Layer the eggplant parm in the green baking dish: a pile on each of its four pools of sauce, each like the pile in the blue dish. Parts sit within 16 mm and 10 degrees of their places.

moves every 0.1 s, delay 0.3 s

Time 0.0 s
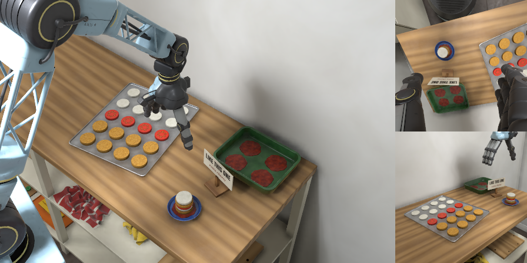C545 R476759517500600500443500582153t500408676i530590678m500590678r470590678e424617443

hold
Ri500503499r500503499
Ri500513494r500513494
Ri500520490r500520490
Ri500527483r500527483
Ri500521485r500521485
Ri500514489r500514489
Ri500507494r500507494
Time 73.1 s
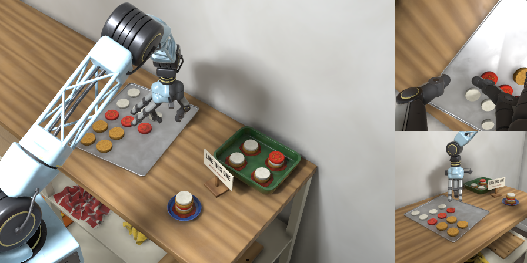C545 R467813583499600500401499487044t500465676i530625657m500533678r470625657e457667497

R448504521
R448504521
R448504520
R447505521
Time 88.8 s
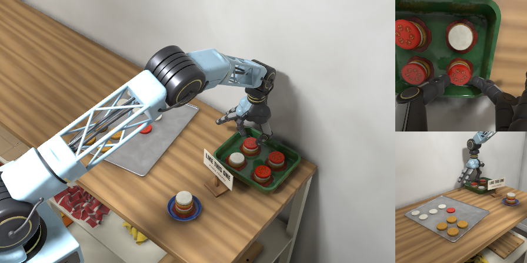C545 R543816563499600501423499564043t500466676i530625657m500532678r470624657e481688485

R447497514500499500500
R447498514
R447499514500499501500
R447499514
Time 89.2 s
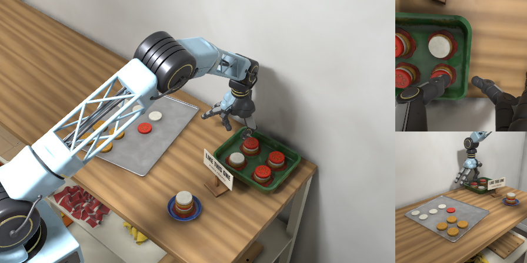C545 R528813567500600501423499564043t500466676i530625657m500532678r470624657e475679487

R446499514500499501500
R447500514
R447502514500499500500
R447502515500499500500
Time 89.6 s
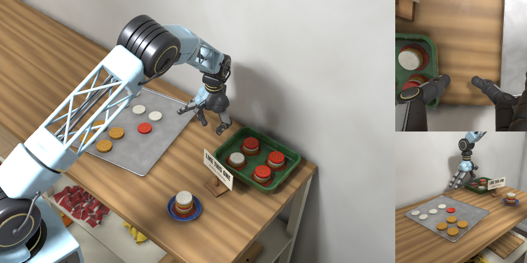C545 R506812573499600501423499563043t500466676i530625657m500532678r470624657e466671491

R446502514
R447503514499499501500
R447504514
R448505515500499500500
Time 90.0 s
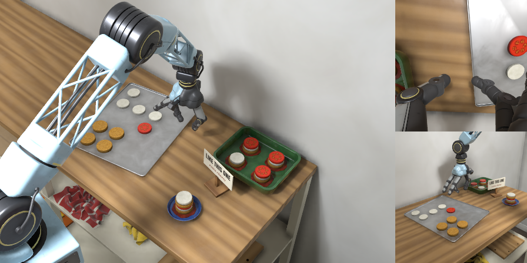C545 R484813578500600501422499562043t500466676i530625657m500532678r470624657e456666497

R447506514
R449508513500499500500
R457509511500499501500
R467510509
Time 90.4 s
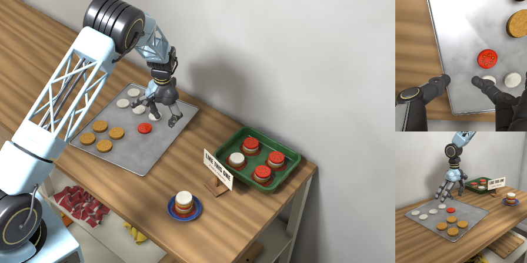C545 R463815584500600501421499562043t500466676i530625657m500532678r470624657e446663503

R482506504
hold
R501499500
hold
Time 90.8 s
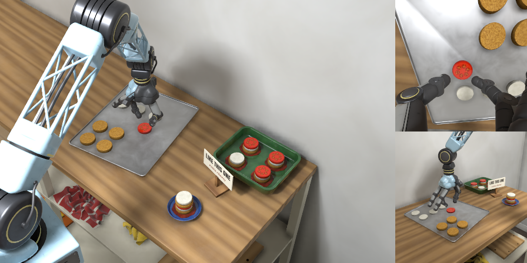C545 R446819588499600501421499561043t500466676i530625657m500532678r470624657e437664509

hold
hold
R499512499
R499522499t500501500m500498500
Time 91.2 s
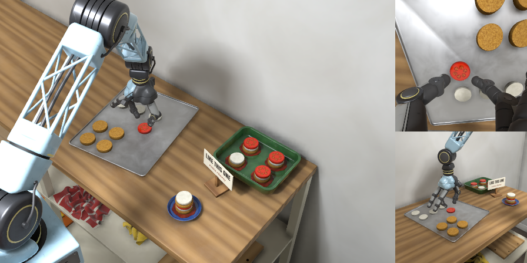C545 R446819588499600501421499561043t500466676i530625657m500532678r470624657e436664510

R499523500t500504500m500495500
R500514500m500495500
R500506499t500504500m500495500
Rt500504500m500495500
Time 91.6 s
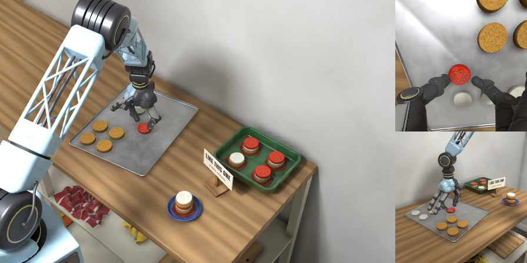C545 R445825588499600501421499561042t500466676i530625657m500531678r470624657e436667511

Rt500504500
hold
Rt500504501m500499500
Rt500501500i500499501m500496499r500499501
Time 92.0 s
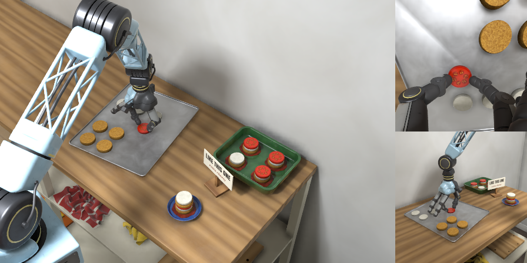C545 R445826588499600501421499561034t500470676i530625657m500526678r470624657e436669513

R500501499t500502499i500494505m500492498r500497503
R500494499i500493506r500494505
R502485498i500492506r500492506
R510475494i500492506r500492506e500482488
R522470489i500492506r500493505
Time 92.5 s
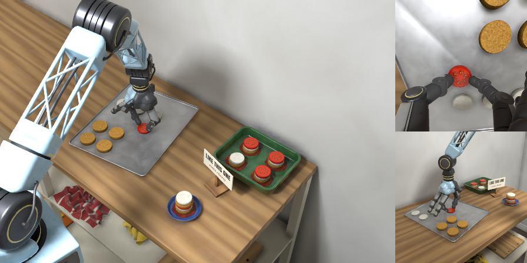C545 R445826588499600501421499561030t500472676i530623658m500526678r470623658e436669513

R535473482i500492505r500494505
R545479478i500492505r500493504
R550487474i500492505r500493505
R551490474r500493504
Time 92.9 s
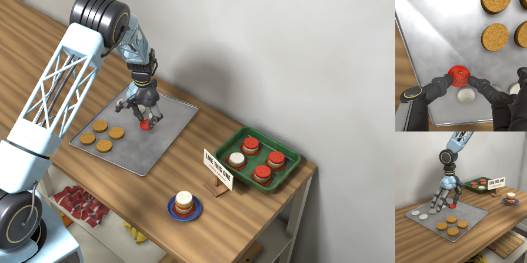C545 R449818586499600501421499561029t500471676i530613666m500523678r470614665e437663508

R551494474
R551495474
R551497474r500498501
R551498474
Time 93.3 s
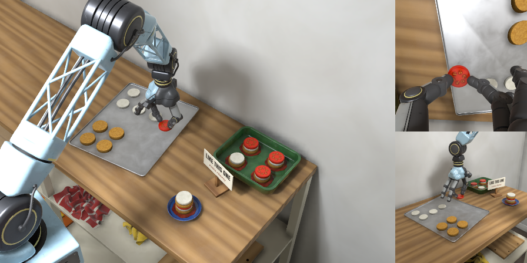C545 R468812576499600501421498561028t500471675i530604672m500523678r470606670e447659498

R552499474
R552500474
R551501473500500499500
R551501474
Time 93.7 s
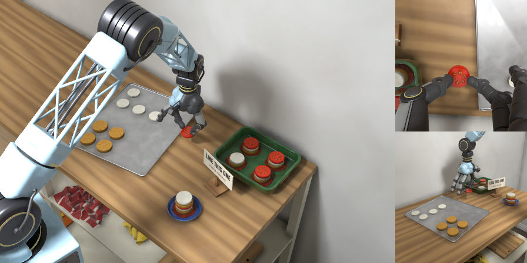C545 R489810566498600501421498561028t500471675i530603672m500522678r470603672e458659490

R551502474
R550504475
R543505478
R533504483
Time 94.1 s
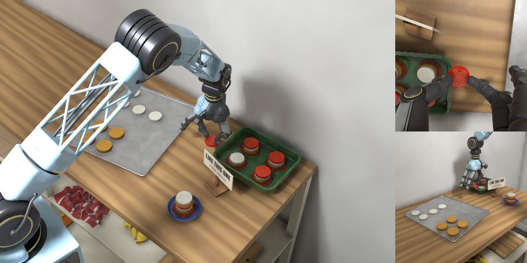C545 R511810556499600501421499561027t500472675i530603672m500522678r470603672e468663482

R518503491
R507501496
hold
hold
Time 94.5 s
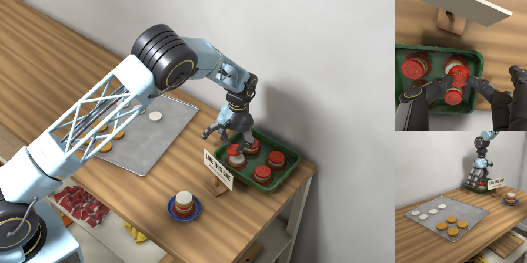C545 R528812547499600501420498561027t500472675i530603672m500522678r470603672e477668475

R499511501
R500521502
R500521502t500501500i500505497m500500499r500505497
R500510501t500497500i500515490m500506500r500513492
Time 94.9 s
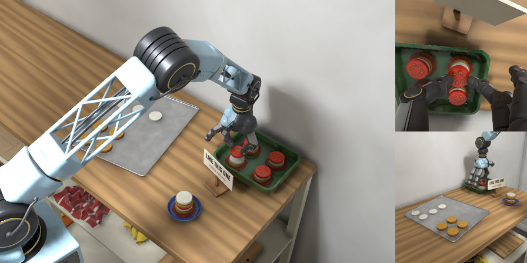C545 R530812546499600501421499561027t500472675i530603672m500522678r470603672e478668475

Rt500494501i500516489m500510501r500516490
Ri500515489m500510501r500517488
Ri500510492
hold
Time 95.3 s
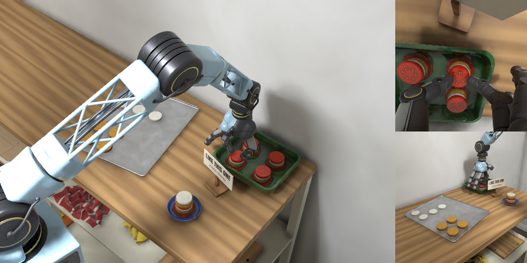C545 R530819547499600501421499561028t500471675i530608669m500523677r470608669e479673477

R500499499t500498500
R500493499
R498487500m500501500
R488485504500502500500t500496500m500504500
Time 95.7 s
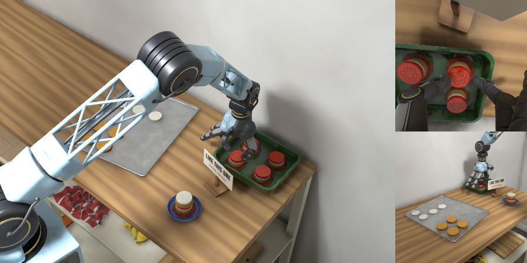C545 R530819547499600501421499561043t500467676i530624658m500532678r470624657e479673477

R476488508500504500500t500492500m500507500
R462493513500505500500t500490500m500510500
R452495516500506500500
R447497517500507501500
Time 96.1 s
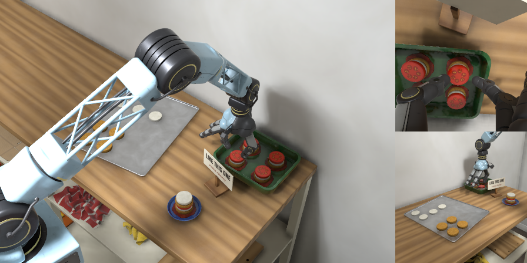C545 R528815547499600501421499561046t500464676i530624657m500534678r470625657e477669476

R446498517500507501500
R446500517500507501500
R446499517500508500500
R446500517499508500500
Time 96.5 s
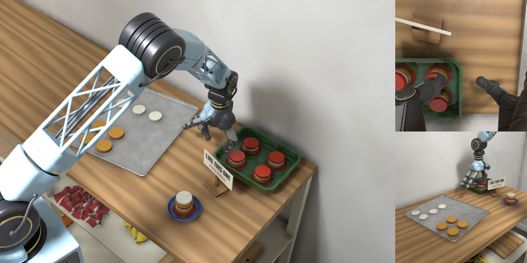C545 R511813553499600501427499568064t500456676i530625657m500543678r470625657e468662481

R446500517500508500500
R446501517500508501500
R447501517500509501500
R447502517500509500500e465495522
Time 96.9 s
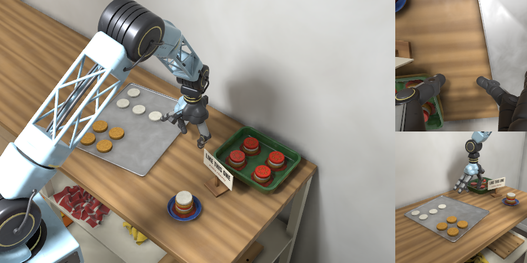C545 R489813559500600501435499576065t500455676i530625657m500543678r470625657e456657489

R446503517500508500500e463495522
R446503517500508500500
R447504517500508500500
R448505517500508500500
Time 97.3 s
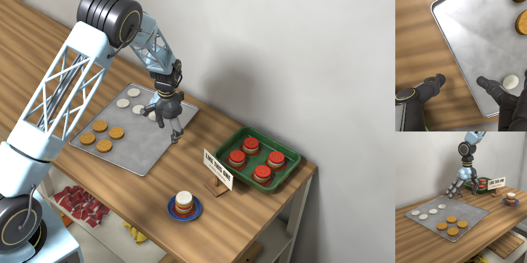C545 R467813566499600502445498583065t500455676i530625657m500543678r470625657e443654497

R447506517500507501500
R447508516500507501500
R449510515500506500500
R456511514500506500500
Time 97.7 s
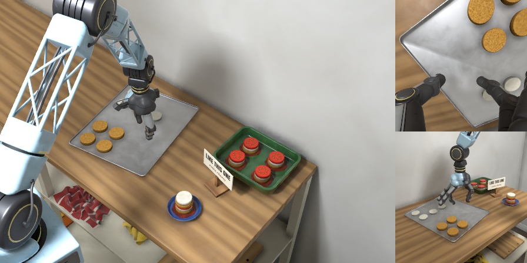C545 R445815573500600502455499589065t500455676i530625657m500543678r470625657e428653505

R467510511500505500500
R483506506
hold
hold
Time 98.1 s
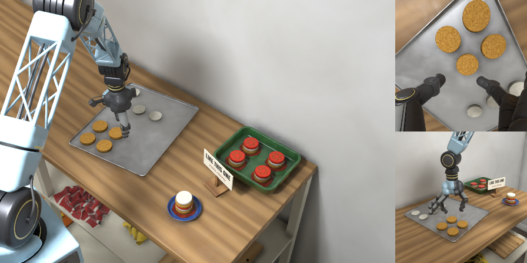C545 R424819579500600501463499593065t500455676i530625657m500543678r470625657e415655511

hold
R501513498
R501523498t500502500m500498500
R502524498t500506500m500495500
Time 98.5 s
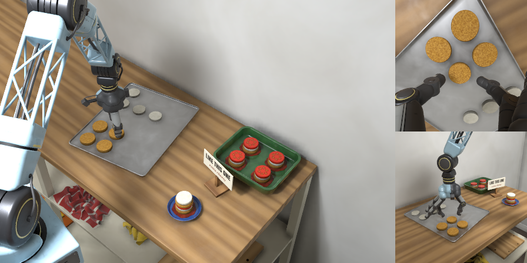C545 R420820580500600501466499594065t500455676i530625657m500543678r470625657e412656513

R501513500t500509500m500491500
Rt500511500m500489500
Rt500503500m500498500
Rt500502499i500497503m500497499r500498502
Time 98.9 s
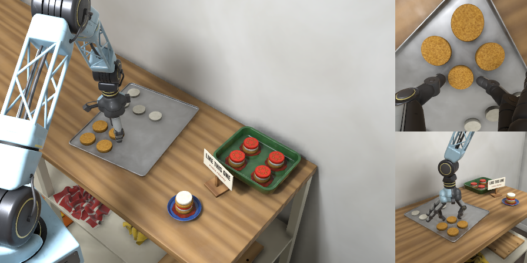C545 R420827580500600501466499594062t500457676i530625657m500542678r470625657e413661516

Ri500494505r500496503
Rt500504499m500495499r500495504
R500495501i500496503r500496503
R501487500i500495504r500494505
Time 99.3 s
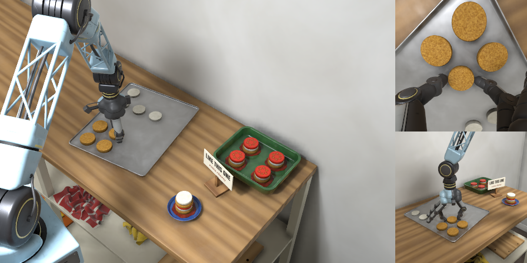C545 R420828579500600500466500594055t500460676i530624657m500538678r470624657e412661517

R511476498
R522470494i500496503r500495504
R537473490500499500500
R547479487500498500500
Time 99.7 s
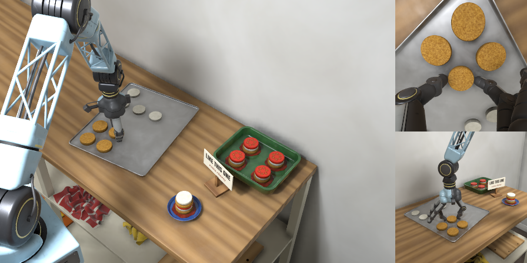C545 R420826580500600501466499594053t500461676i530618663m500537678r470618662e412660516

R553485487
R554489486500498501500
R554492486500498500500
R555493486500498500500
